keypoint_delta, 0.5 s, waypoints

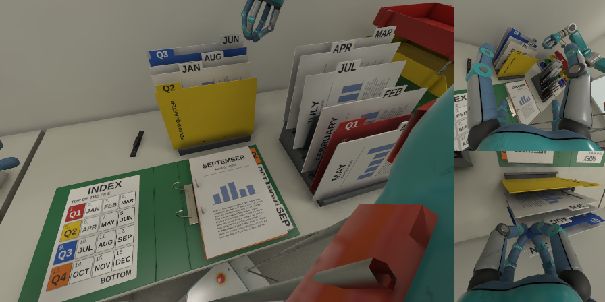R 69 184 547, -34 93 -14, -81 -22 55, 13, tips 0 -13 123, 13 0 123, 0 14 123, -13 0 123. L -310 140 154, 52 18 84, 9 -98 16, 126, tips 0 73 123, 73 0 123, 0 -73 123, -73 0 123. Base. Head -40 52. Camera 1214, 0 79 62, 100 0 0

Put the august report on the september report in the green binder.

R497513519512505509510505506t500500500i500500500m500500500r500500500 L500500500500500500500500500
